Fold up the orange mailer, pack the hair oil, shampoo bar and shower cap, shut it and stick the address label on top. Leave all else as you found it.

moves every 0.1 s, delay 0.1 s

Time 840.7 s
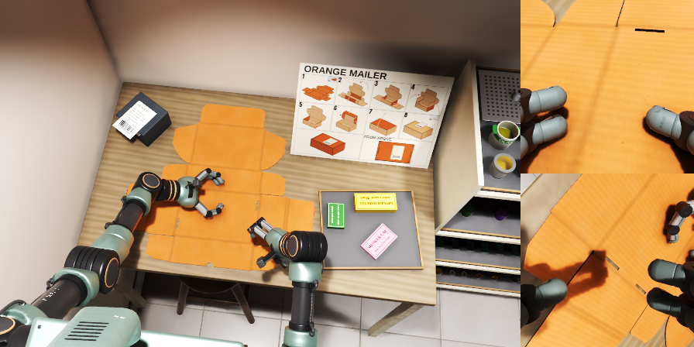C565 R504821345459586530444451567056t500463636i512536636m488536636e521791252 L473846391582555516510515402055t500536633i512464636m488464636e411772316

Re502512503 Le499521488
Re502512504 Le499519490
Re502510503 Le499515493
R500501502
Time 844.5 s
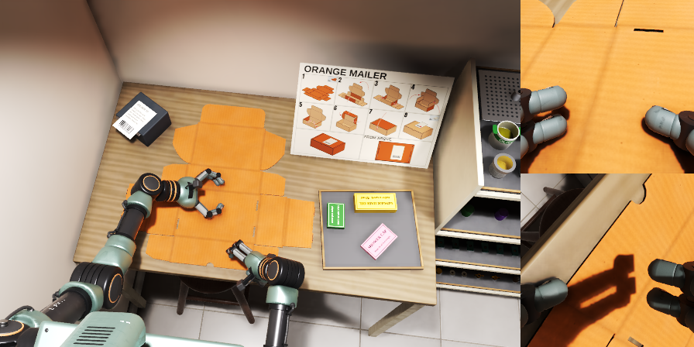C565 R489843338451581532446443562056t500463634i512536636m488536636e506796242 L473846390582555517510515402054t500535633i512464636m488463636e411783310

R502501511 Lt500510503
R502500510
R502498510
R502496510
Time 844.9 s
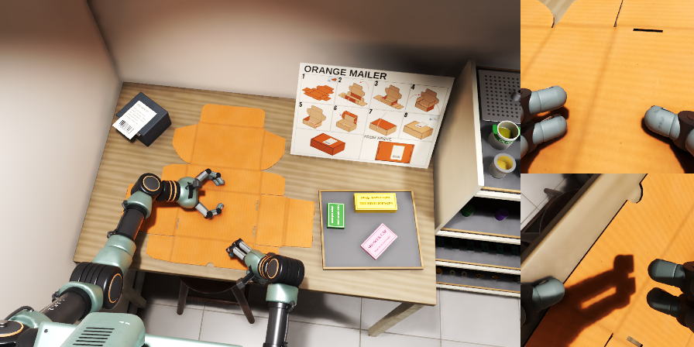C565 R489842339452581532446444563058t500460635i512536636m488536636e506797243 L473846390582555517510515402054t500535633i512464636m488463636e411783310

R502494509t500502501 Lt500511503
R502491509t500504500
R502487509t500506499 Lm500506499
R502485511t500508498
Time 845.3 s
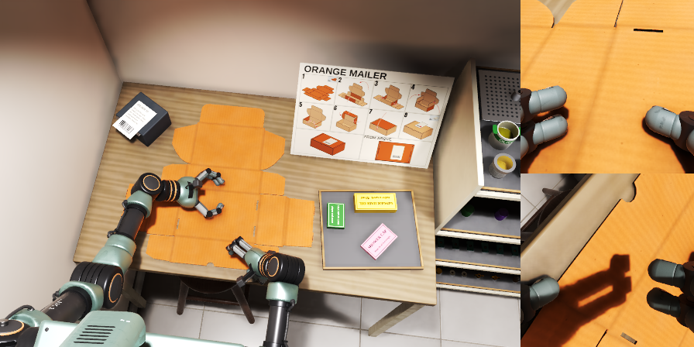C565 R489840340451581532447443563063t500456638i512536636m488536636e506797243 L473846391582555517510515402054t500535633i512464636m488464636e411783310

R503483513t500510498
R503482516t500511497
R503482520502499500500t500512497 Lt500511504
R502482525501501501500t500513497
